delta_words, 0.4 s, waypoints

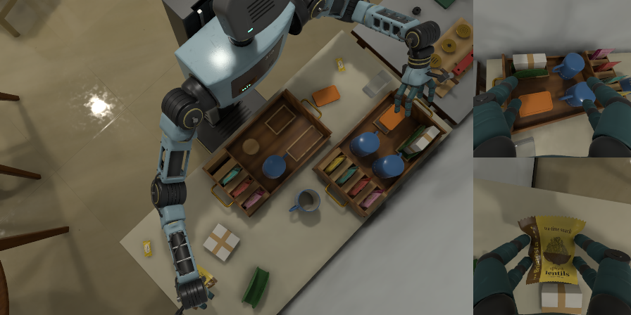R -153 1146 -281, -11 97 -20, -81 3 58, 60, tips 19 -38 131, 19 38 131, -19 38 131, -19 -38 131. L 565 1017 331, 21 71 -67, -83 -23 -51, 94, tips 19 55 131, 19 -55 131, -19 -55 131, -19 55 131. Base. Camera 2021, -1 99 15, 100 1 0

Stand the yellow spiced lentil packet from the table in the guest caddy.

R right 76 up 26 near 2 tipnear 12 ccw 17 tipleft 5 close 2t500500500i500499500m500498500r500501500 L left 1 tipaway 0 open 1i500500500m500500500r500500500 B500500500
